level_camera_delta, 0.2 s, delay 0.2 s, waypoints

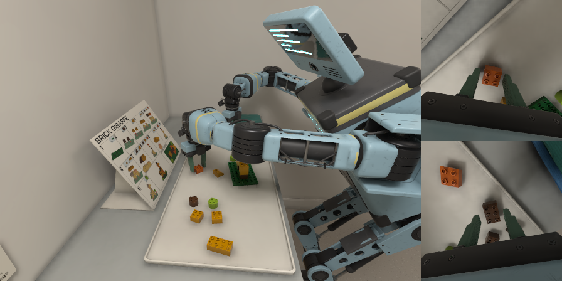R 90 469 1057, 0 100 1, 62 0 79, 44. L -76 503 786, 1 100 1, 84 -1 55, 44. Base. Camera 531, -2 44 90, 100 5 0

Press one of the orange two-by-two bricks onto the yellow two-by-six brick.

R500500500500501500500 L500505500500499500476 B500500500
